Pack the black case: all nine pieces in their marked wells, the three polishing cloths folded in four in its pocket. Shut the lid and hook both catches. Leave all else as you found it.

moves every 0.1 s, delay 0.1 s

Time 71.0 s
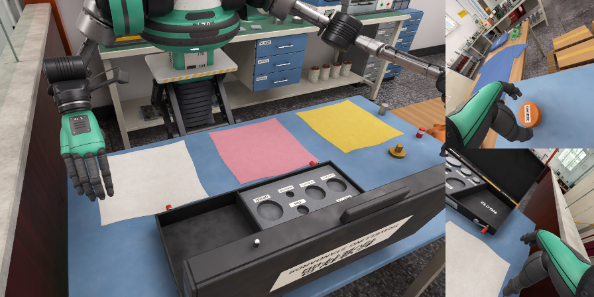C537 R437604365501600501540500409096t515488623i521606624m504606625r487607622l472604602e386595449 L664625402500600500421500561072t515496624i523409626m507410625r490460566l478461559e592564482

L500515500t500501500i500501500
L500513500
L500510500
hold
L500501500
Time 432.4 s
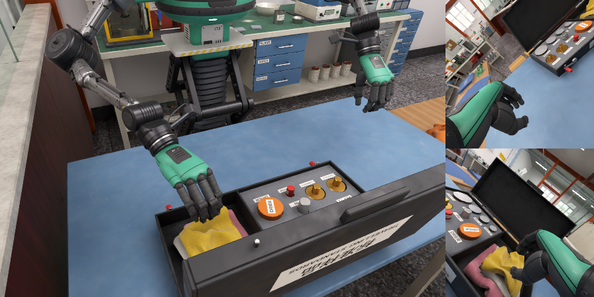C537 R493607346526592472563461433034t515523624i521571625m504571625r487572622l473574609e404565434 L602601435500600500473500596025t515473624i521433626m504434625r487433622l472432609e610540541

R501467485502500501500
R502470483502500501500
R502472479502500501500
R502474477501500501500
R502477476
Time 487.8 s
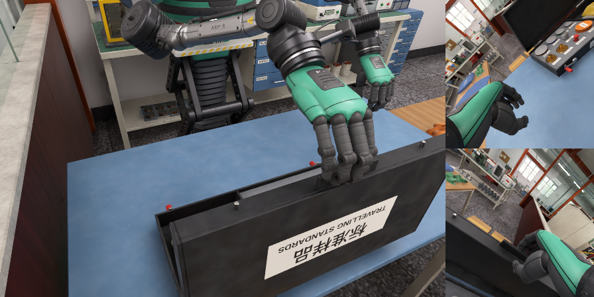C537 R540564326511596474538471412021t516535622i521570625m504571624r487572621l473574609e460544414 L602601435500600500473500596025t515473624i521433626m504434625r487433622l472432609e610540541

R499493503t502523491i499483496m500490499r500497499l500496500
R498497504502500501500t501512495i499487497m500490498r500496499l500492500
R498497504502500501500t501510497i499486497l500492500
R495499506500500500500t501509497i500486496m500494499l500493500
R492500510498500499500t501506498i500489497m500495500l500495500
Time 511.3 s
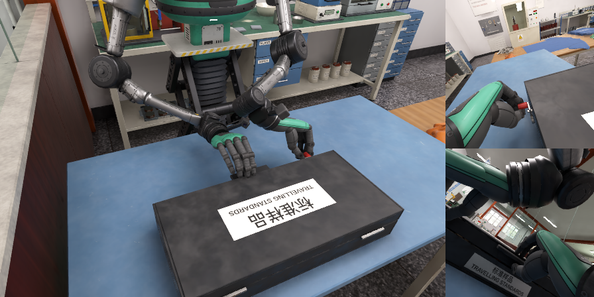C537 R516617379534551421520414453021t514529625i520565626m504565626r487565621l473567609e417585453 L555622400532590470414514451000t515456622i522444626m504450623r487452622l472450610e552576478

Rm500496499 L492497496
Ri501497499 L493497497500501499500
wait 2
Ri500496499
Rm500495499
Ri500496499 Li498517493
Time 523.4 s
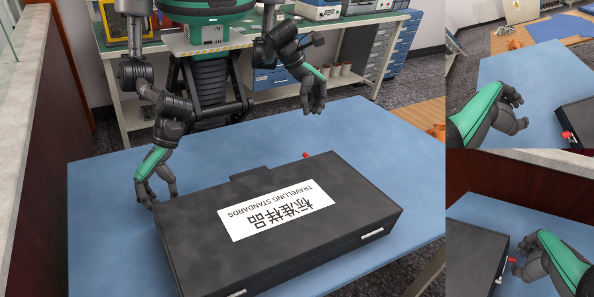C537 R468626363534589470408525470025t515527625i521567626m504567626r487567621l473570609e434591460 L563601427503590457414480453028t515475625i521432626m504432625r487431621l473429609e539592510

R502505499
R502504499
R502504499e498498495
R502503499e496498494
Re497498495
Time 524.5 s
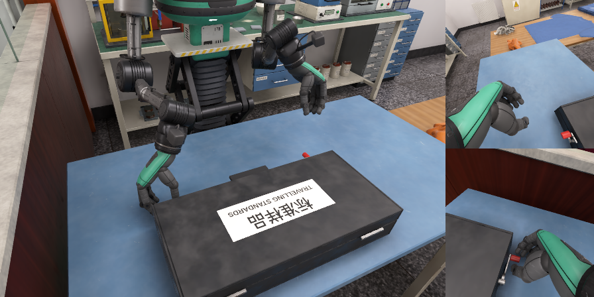C537 R469629362534589471408525470022t515528625i521565626m504565626r487566621l473568609e433590458 L563601427503590457414480453028t515475625i521432626m504432625r487431621l473429609e539592510

Rt500505500i500494500m500494500r500495500l500495500
Rt500505500i500494500m500494500r500495500l500495500
Rt500505500i500494500m500494500r500495500
Rt500500499i500494500m500494500r500495500l500495500
Ri500499499m500494499r500495500l500495500
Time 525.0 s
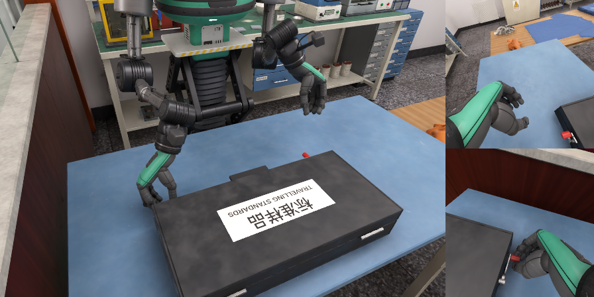C537 R469629362534589471408525470008t515534625i521558626m504556626r487558621l473560609e433590458 L563601427503590457414480453028t515475625i521432626m504432625r487431621l473429609e539592510

Rt501508498i500495498m500499499r500492500l500492500
Rt501517496i499492497m500499498
Rt502523493i499489496m500498498
Rt502522492i499488495m500496498
Ri499486494r500499500l500499500
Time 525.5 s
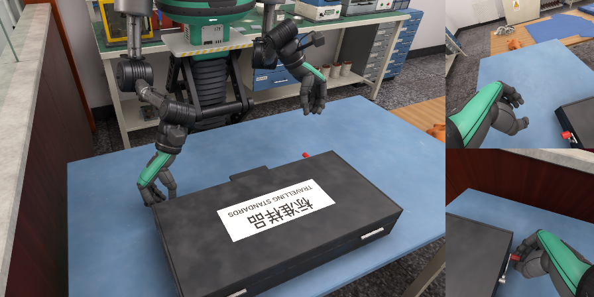C537 R469629363534589471408525470004t515536625i521557626m504553624r487550621l473552609e433590458 L563601427503590457414480453028t515475625i521432626m504432625r487431621l473429609e539592510

hold
Ri499485494
hold
hold
R499498499499500502500
R499496499498500503500m501500500
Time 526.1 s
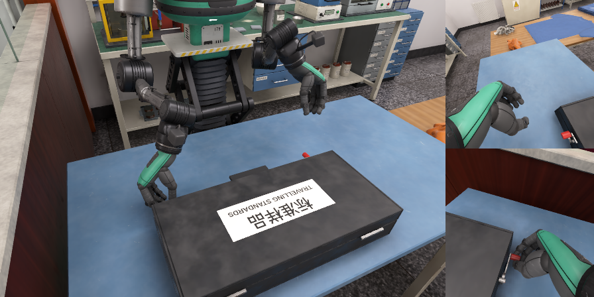C537 R469629363534589471408525470002t515537624i522557626m504550623r487549621l473551609e434590458 L563601427503590457414480453028t515475625i521432626m504432625r487431621l473429609e539592510

R500495499498500504500
R500494500498500504500
R500494500498500504500
R500494500497500505500
R501493500497500505500
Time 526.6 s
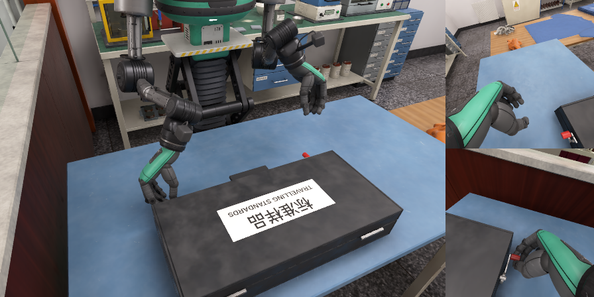C537 R469627363528591468406518470002t515537624i523557626m505551624r487549621l473551609e434590458 L563601427503590457414480453028t515475625i521432626m504432625r487431621l473429609e539592510

R502493500497500505500
R502493500497500505500
R502493500497500506500
R503493501497500506500t504520493
R504493501497500505500
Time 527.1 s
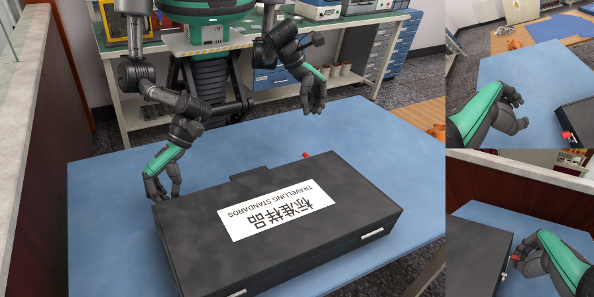C537 R470625363518591463405507470002t514537624i522556626m505552624r487549621l473551609e435590457 L563601427503590457414480453028t515475625i521432626m504432625r487431621l473429609e539592510

R504494501498500505500
R504494501498500506500
R504495501497499506500
R505495501497499506500
R505495501497500506500
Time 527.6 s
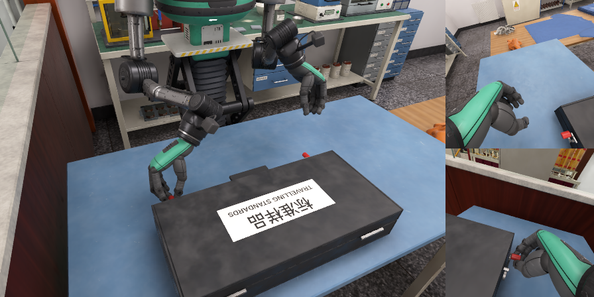C537 R472622364509591459405496469001t515538624i522557626m505552624r487549621l473551609e437590456 L563601427503590457414480453028t515475625i521432626m504432625r487431621l473429609e539592510

R506495501497500505500
R506496501497500505500t505519492i497485494
R505496501498500505500e501498495
R505497501498500505500
R504496502498500505500
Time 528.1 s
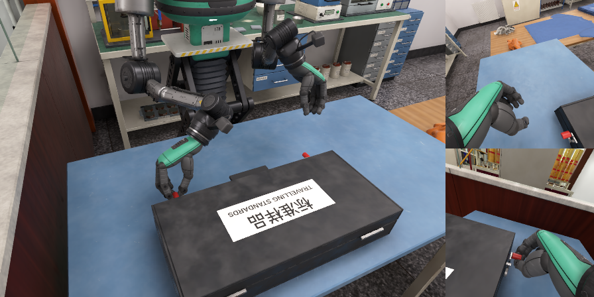C537 R475621364500590456406485470000t514540623i520556625m505551624r487549621l473551609e439589454 L563601427503590457414480453028t515475625i521432626m504432625r487431621l473429609e539592510

R505496502498500504500t506516494
R505496502498500504500i501485494m500498499
R504497502498500504500
R504497502498499503500
hold
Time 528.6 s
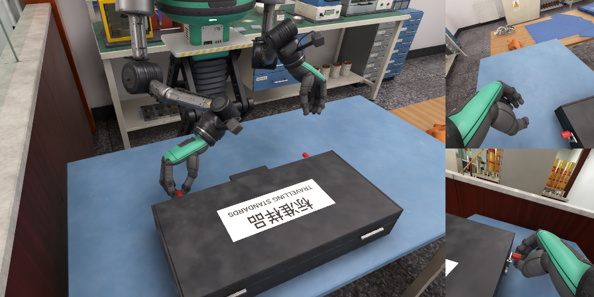C537 R476620365493588453407477471000t515540623i522556626m505550623r487549621l473551609e440589453 L562601427503590457414480453028t515475625i521432626m504432625r487431621l473429609e539592510

R503497500
hold
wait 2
L499501498
R503497500500500499500 L498503495
R503497500501500498500 L495505491e505499494
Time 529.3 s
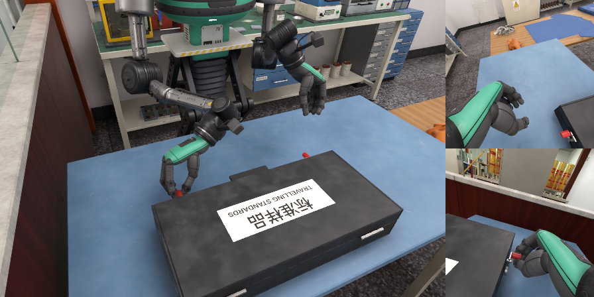C537 R476620365493588452408476470000t515541623i522556626m505550623r487549621l473551609e441589453 L562601426503590457414480453028t515475625i521432626m504432625r487431621l473429609e538592510

R503497500501499497500 L493507487e509498492
R503498501501499497500 L493510485e511498489
R502498501501499496500t505515494i497483493 L492511483i500501500e510497488
R502498501502500496500 L492512482500500500500e511496487
R502498501502500496500 L492511481e511495485
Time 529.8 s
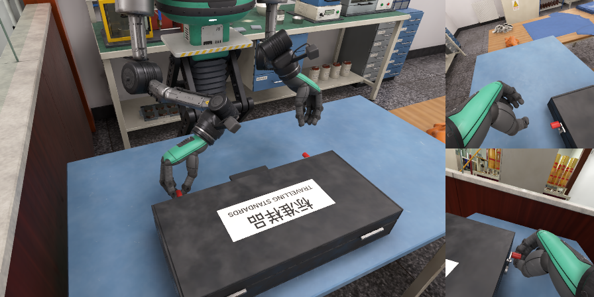C537 R476621365497589454406481470000t515541623i521556626m505550623r487549621l473551609e440589454 L558606419503590457414480452028t515475625i521432626m504432625r487431621l473429609e542591505

R502499502502500496500 L493512482e510495485
R502499502502499496500 L494512482500500500500t500499500l500501500e510495485
R502499502501499496500t504513495i501484494 L495512482e510493484
R502499502501499497500 L495513482500500500500e509493484
R502499502501500497500 L497513482e504493485
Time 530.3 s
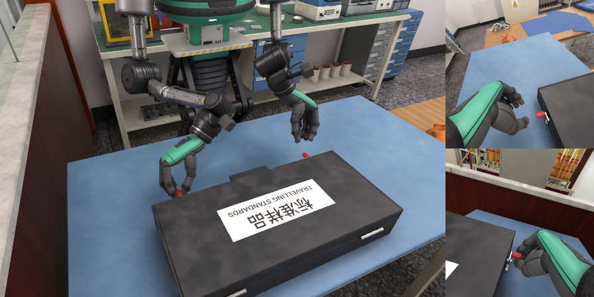C537 R476621366503590457405488470000t516542623i522556626m505550623r487549621l473551609e439589455 L555613408504590457414481452027t515474625i521433626m504432625r487431621l473430609e548588496

L498514483500500500500e504493486
L500513484e506492487
L502512486e505493489
L503508490
Rt502513495i497483493 L502505494
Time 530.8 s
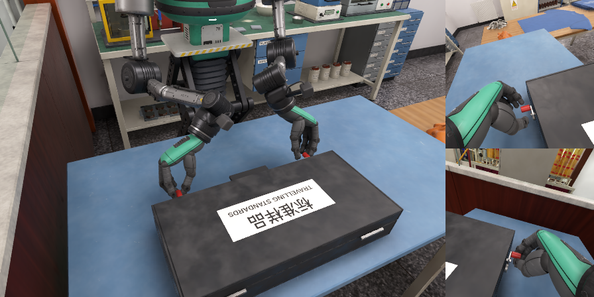C537 R476621366504590457405490470000t517542623i523556626m505550623r487549621l473551609e439589455 L555620401505590458415482451027t515474625i521433626m504432625r487431621l473430609e550584490

hold
L500501500
hold
hold
hold
hold
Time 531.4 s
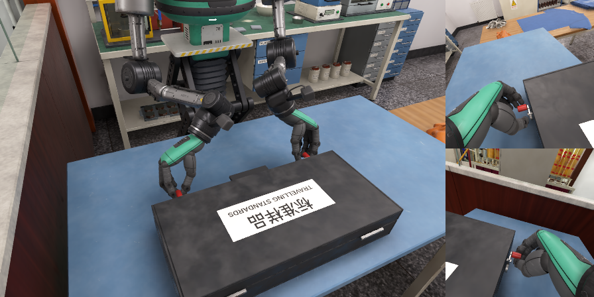C537 R476621366504590457405490470000t516542623i521556626m505550623r487549621l473551609e439589455 L555621400505590457415482451027t515474625i521433626m504432625r487431621l473430609e550584489

L501499501
hold
Rt502512496
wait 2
Rt503520491i499478490m500497499 Lt500494500i500506500m500505500r500505500l500504500
Rt504524488i499476488m500496498 L500499502
Rt504525488i499475488m500495498r500499500l500499500 Li500506500m500505500r500505500l500505500
Lt500495500i500506500m500505500r500505500l500504500
Ri499475488 Lt500495500i500506500m500505500r500505500l500504500
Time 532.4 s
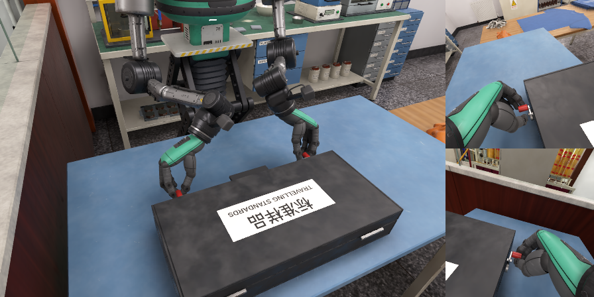C537 R477621365504590457405490470000t516543623i520556626m505548623r487549622l473551609e440589455 L555620400505590458415482451015t515468625i521439626m504437625r487437622l473435609e550584489

Lt500495500i500506500m500505500r500505500l500504500
Lt500495500i500505500m500505500r500505500l500504500
L500500500t500495500i500501499m500505500r500505500l500504500
L499500499t500498500m500505500r500505500l500504500
L498499499i500502499r500506500l500505500e504498497
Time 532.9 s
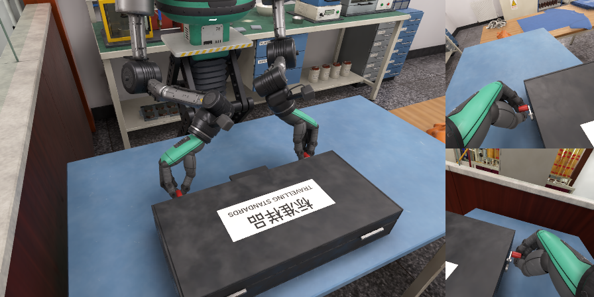C537 R477621366504590457405490470000t516543623i521556626m505548623r487548621l473550609e440589455 L555621400505590458415482451004t515463625i521443626m504444625r487444622l472440609e550584489

R503498502 L497499499t501487495i500511497m500502498r500506500l500508500e506497496
R505498503 L496499499t503475489i499518494m501504497e505497496
R506499504 L495499498t504469483i498524490m501506495e501498496
R508499504t502523489i497473487l500499500 L494498498t504473485m501505497
R509499505 L494497498t503477488i497526489
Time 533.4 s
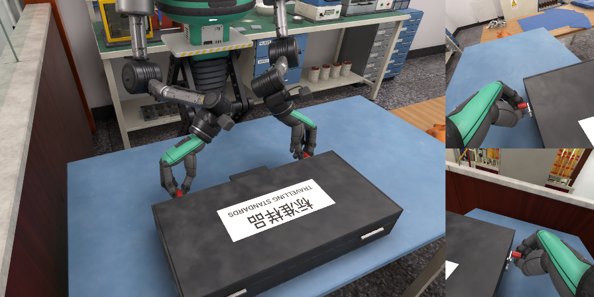C537 R477621366504590457405490470000t516544623i522557626m505548623r487548621l473550609e440589455 L553621399505591458415482451000t516454622i522441627m504449623r487451622l472449609e551583488

R510498505t502521490i497472486 L494496497t502479489i496527488
R509499505 L493496497t501481490
R509499505t501518491i497473487 L493496497e502497495
L493496498
Rt503524486i498475490 Lt502483491i497528488
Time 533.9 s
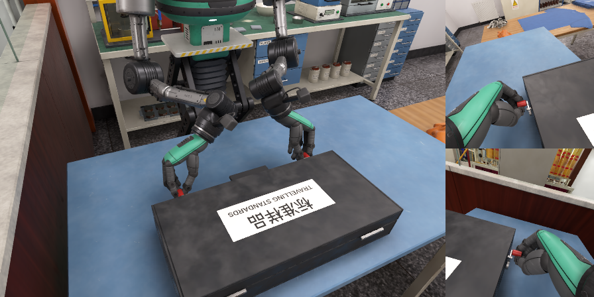C537 R478621366503590457405490471000t517547622i522559627m505548623r487548621l473549609e441590455 L552621399505591458415482450000t517450621i522439627m505450622r487451622l472450609e551583487

hold
L494496498t501484492
Rt503521488
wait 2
R506499505 L493496498t501486493i497529488
R507499506 L492496497
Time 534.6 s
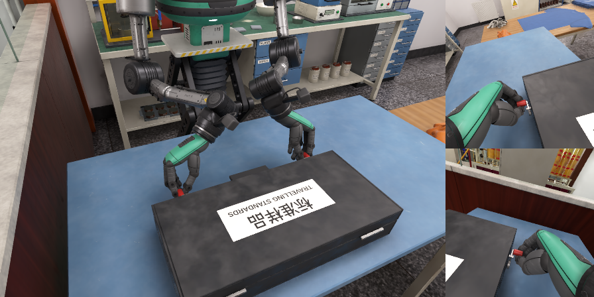C537 R479621366504590457405490470000t516549621i517561627m504548623r487548621l473549609e441590455 L552621399505591458415482450000t517450621i522438627m505450622r487451622l472450609e552582486

L490495497
R508499506 L490495496t502480488i496527490e501496494
R508499506 L490495496e503495493
R509499506 L489495496i495528489e502495493
L490494495
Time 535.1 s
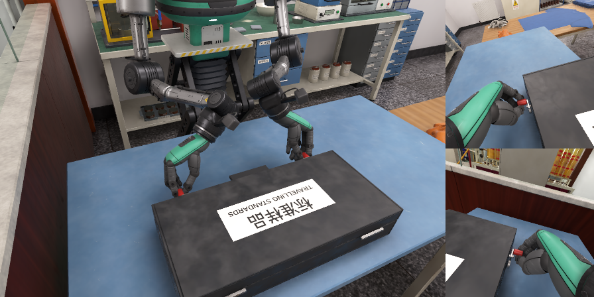C537 R479621366504590457405490470000t516549621i517562627m504548623r487548621l473549609e441590455 L551621399506591459415482450000t518447619i527436628m505451622r487451622l472450609e553581485

R509499506 L490494495
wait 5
R506499505t502511495i502484496m500498499 L493495497t501492496i496516496m500501500
R503499504t500499500i500499500m500499500 L496495498t500501500i500501500m500501500
R501499503i499500500m500501500r500501500l500501500 L499496500i500499500m500499500r500499500l500499500
R498499501t499499500i499500499m500502500r500502500l500502500 L503497501t500501500m500498500r500498500l500498500
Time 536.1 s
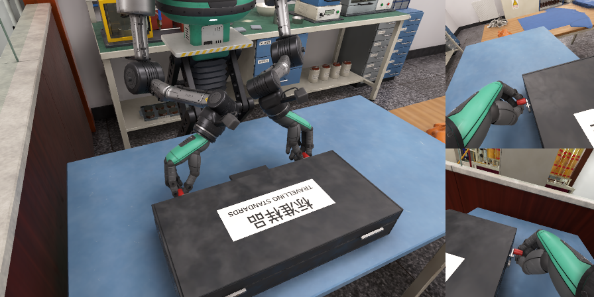C537 R479621367504590457405490470000t516549621i518565628m504549623r487548621l473549609e441590455 L551621398505591458415482450000t517447619i525432628m505451622r487451622l472450609e553581485

R494500499t499499500i499499499m500503500r500503500l500503500 L506499503t500501500i500501499m500497500r500497500l500497500
R493500498t499498499i499501499m500504500r500504500l500504500 L508499504t500502499i500500499m500496500r500496500l500496500
R493500498t499488501i501504499m500511501r500513500l498512500 L509500504t499513502i499496498m500492501r500487500l500490500
R494500499t499479501i501508499m500516502r500518501l499517500 L508500503t498523502i497496498m500486502r500482501l499486501
R496500500t499477501i503504499r500513500l500516500 L504500502t499525502i497498498m499485503r500486500
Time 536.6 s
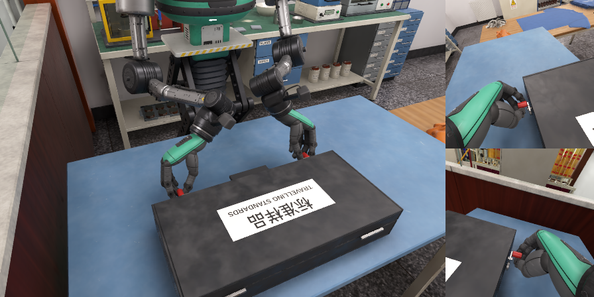C537 R477621366505590457405490470008t515539623i517568627m504556623r487557621l472558609e440590455 L553621399504590457415481451007t516459622i525430627m505445622r487442622l472442609e556582487

R498500501t500491501i502495499m500505502r500503500l501505500 L501499502t499514502i497506499m499493502r500497500l500494500
R498499503t500496501i503498499m500505501r500504500l500505500 L499499504t500506501i499502500m499493502r500497499l501493500
R498498505i502501500m500505501r500505500l500504500 L499498506i499499500m500494501r500496500l501493500
R497497506t500496501i501507500m500509500r500509500l500508500 L498497508t500503501i500494500m500491501r500492500l501491500
R496496507t500499500i500502500m500503500r500503500l500503500 L499495509t500500501i500498500m500497500r500497500l500497500
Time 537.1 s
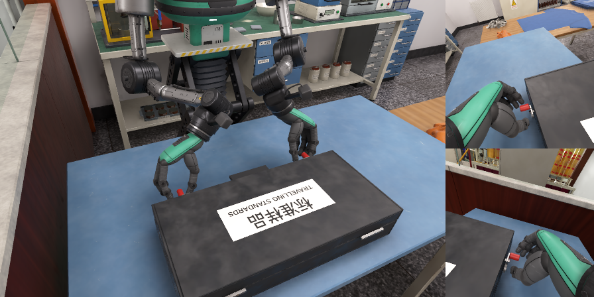C537 R476620367505590457405490469032t515523624i521570626m504569626r487570622l473572609e438590457 L554620401505590458415481451033t515477624i521430626m504430625r487430622l472428610e556583489

R495494507501500499500t500495500i500505500m500506500r500506500l500506500 L499494510t500505500i500494500m500494500r500494500l500494500
R494494508501500498500t500499500i500501500m500501500r500501500l500501500 L499493511t500501500i500499500m500499500r500498500l500499500
R493493508501500498500t500493500i500506500m500507500r500506500l500506500 L499493511t500507500i500493500m500494500r500493500l500493500
R493493508501500498500t500498500i500501500m500501500r500501500l500501500 L500493511t500501500i500499500m500499500r500499500l500499500
R494492507502500498500t500494500i500506500m500506500r500506500l500506500 L501493511500501500500t500506500i500494500m500494500r500494500l500494500
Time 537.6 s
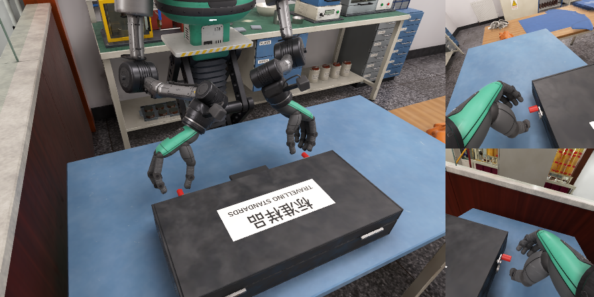C537 R473618371506591458405493469041t515519625i521575626m504575626r487575622l473577609e436591459 L553617406505590457415481452042t515481625i521425626m504425626r487424622l472422610e557584492

R494492506502500497500t500499500i500501500m500501500r500501500l500501500e491500502 L501492511t500501500i500499500m500499500r500499500l500500499e498505510
R493492506502500497500t500494500i500507500m500507500r500507500l500504500 L501492510t500507500i500494500m500494500r500494500l500494499e486509513
R493492506501499497500t500499500i500501500m500501500r500501500l500501500 L502492510t500502500i500499500m500499500r500499500l500499500e477511515
R493491506501499497500t500493500i500506500m500506500r500506500l500507500 L502492511t500507500i500494500m500494500r500494500l500493500e478509514
R494491506502500497500t500498500i500501500m500501500r500501500l500503500 L502491511499500500500t500502500i500499500m500498500r500498500l500499500e483507513
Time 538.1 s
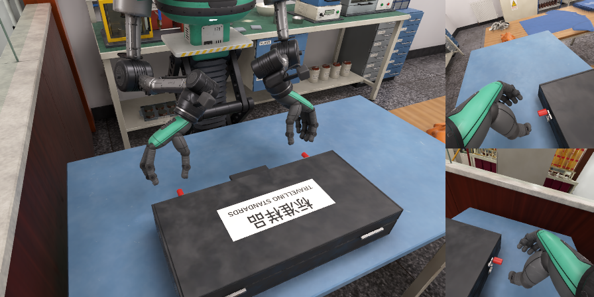C537 R470613375512591461405499468054t515513625i521581626m504581626r487582622l473583609e431591462 L554613412504590457414481453055t515488625i521418626m504419626r487418622l472416609e551588499

R494490505502500497500t500493500i500507500m500507500r500507500l500504500 L503491510t500507500i500493500m500493500r500493500l501496500e486506511
R495491505502500497500t500498500i500502500m500502500r500502500 L503491510t500502500i500497500m500497500r500498500e486505509
R494491504502500497500t500493500i500507500m500507500r500507500l500504499 L503491510500500500500t500507500i500492500m500493500r500493500l501496499e487504508
R493490504502500497500t501497500i500503500m500503500r500503500l500503499 L502491509t500503500i500497500m500497500r501497500l500497499e487503508
R493490504501500497500t501492500i500508500m500508500r500508500l500507497 L503491509t500508500i500492500m500492500r501492500l499493497e488502507
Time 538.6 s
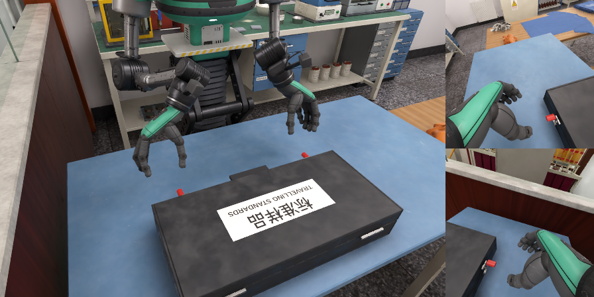C537 R467609377517592464405505468065t514507625i521587626m504587626r487587622l473589609e429591463 L555609417503590456414480453067t515494625i521412626m504412626r487412622l473411609e546591503

R494490504501500497500t500497500i500503500m500503500r500503500l500504499 L503490509500500500500t500504500i500497500m500496500r500496500l499494498e488502507
R495490504501500498500t500492500i500507500m500508500r501508500l500507497 L503490509t500509500i500492500m500492500r500492500l500493497e488502506
R494490503501500498500t500489499i500509499m500511499r501510500l499508496 L503491509t501511499i500490499m500489500r500489500l500493497e488501506
R495490503501500498500t500488498i500509499m500513499r500513499l499509495 L503490509t501511498i500490498m500488499r500489500l499490495e488501505
R495490503i500507499r500508499 L503490508l499493496e488500505
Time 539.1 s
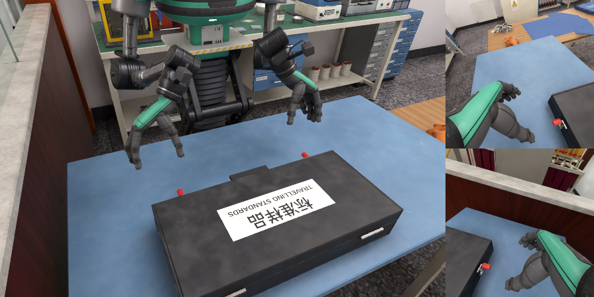C537 R464604379521591465406510468087t515496625i521598626m504598626r488598622l472598606e427591464 L556604421502590456414480454090t515506625i522400626m504401626r488401622l473404607e539592507

R495491503t500496499i500505499m500504500l500502499 L503491507i499498499l499495497e490500503
R496491503r500501500 L502492506m500499500e491500503
R497493502 L502494506e493500502
R498494501l501500500 L502495504e494500501
R498496500l500501500 L501496503e496500501
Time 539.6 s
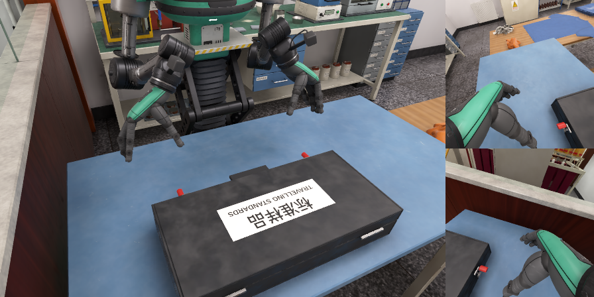C537 R462600380522591466406511468096t515488623i521606624m504607625r488607621l472603603e426591464 L558599425502590456414480454096t515512623i521398625m504393625r488394622l472399604e534592509

R499497500 L500497502e498500500
Rl500501500 Le499500500
hold
hold
hold
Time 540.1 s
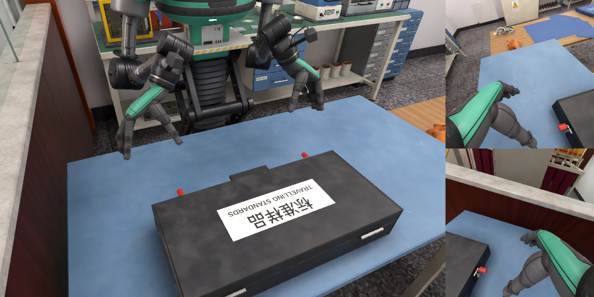C537 R461598381522591466406511468096t515488623i521606624m504607625r488607621l472604602e426591463 L558598426503590456414480454096t515512623i521398625m504393625r488394622l472399604e533592509

hold
hold
L500500499
hold
hold
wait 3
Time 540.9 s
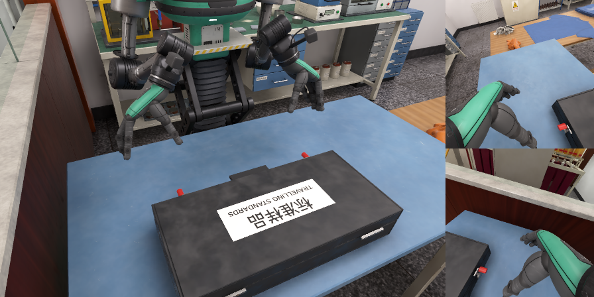C537 R461598380522591466406511468096t515488623i521606624m504607625r488607621l472604602e426591463 L558598426503590456414480454096t515512623i521398625m504393625r488394622l472399604e533592509

hold
hold
hold
hold
hold
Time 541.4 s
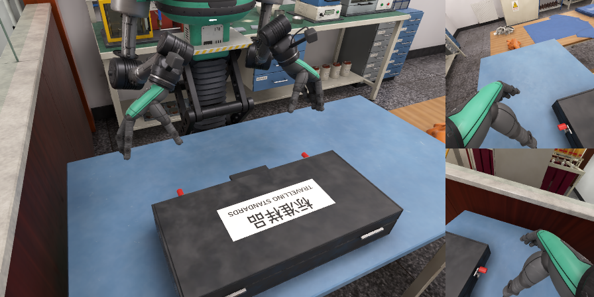C537 R461598381522591466406511468096t515488623i521606624m504607625r488607621l472604602e426591463 L558598426503590456414480454096t515512623i521398625m504393625r488394622l472399604e533592509

done
